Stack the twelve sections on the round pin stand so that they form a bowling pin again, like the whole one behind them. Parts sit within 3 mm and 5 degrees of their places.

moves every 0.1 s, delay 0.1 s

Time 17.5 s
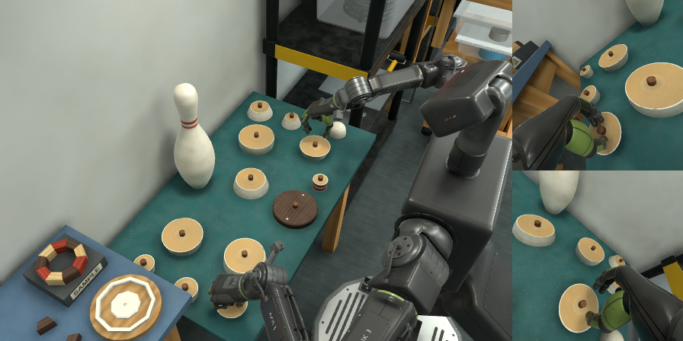C547 R547757533499600500412499548040t515519624i524574625m506574625r490540567l478539560e642709543 L480768392500600499592500460022t515472625i524435626m506434625r490460566l479461560e524705309

Lt500496500i500506500m500505500
Lt500495500i500506500m500505500
Lt500495500i500506500m501505500
Lt500497500i500507500m501505500
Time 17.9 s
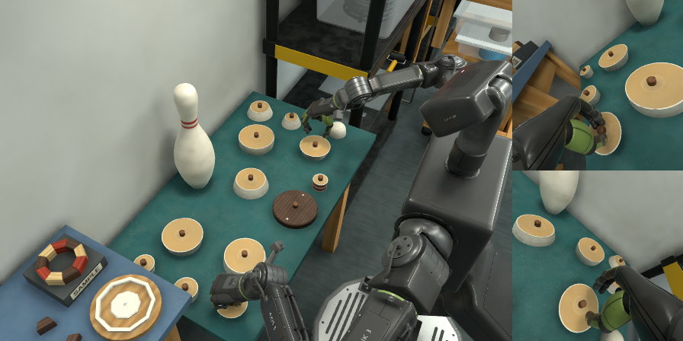C547 R547757533499600500412499548040t515519624i524574625m506574625r490540567l478539560e642709543 L480768392500600499592500460012t515467625i524441626m506439625r490460566l479461560e524705309

Lt500500499i499501499m500505499
Lt500493498i499505498m500503499
Lt501481494i498509497m499506497r500500497l500500498
Lt503472489i497513495m499509495
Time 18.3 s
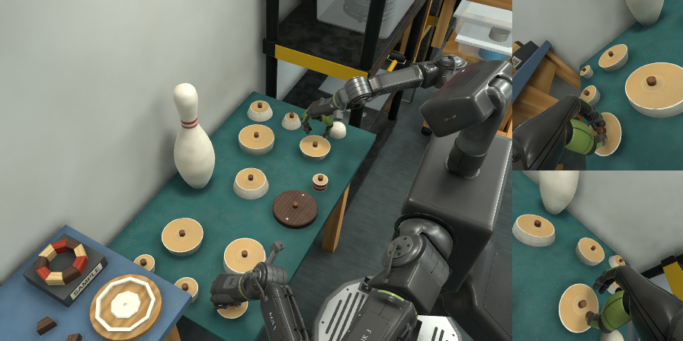C547 R547757533499600500412499548040t515519624i524574625m506574625r490540567l478539560e642709543 L480768392500600499592500460009t515467625i524444626m506443625r490460566l479461560e524705309

Lt502477492i497511496m499508496r500500497l501500497
Lt503479492i497511495m500509495r500500497l501499497
Lr500500497
L500499500r500500497l500500498
